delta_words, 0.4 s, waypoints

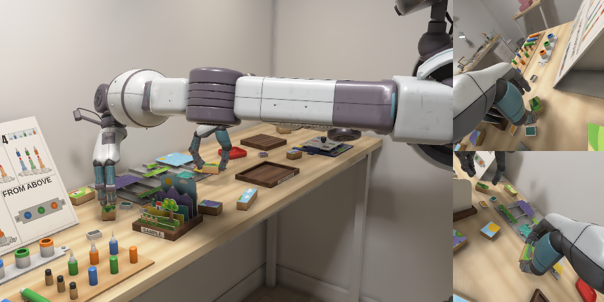R -48 493 1451, -1 100 1, -97 -1 26, 46, tips 21 23 153, 30 90 155, 6 90 155. L -312 500 1236, 0 100 0, -14 0 99, 59, tips 21 -19 153, 30 -98 155, 6 -98 154. Base. Camera 571, 0 30 95, 100 0 0

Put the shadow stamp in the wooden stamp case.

R right 85 up 22 away 39 ccw 23 close 14t501512499i500492499m500496499 L up 1 open 1t500501500i500500500m500500500 B500500500
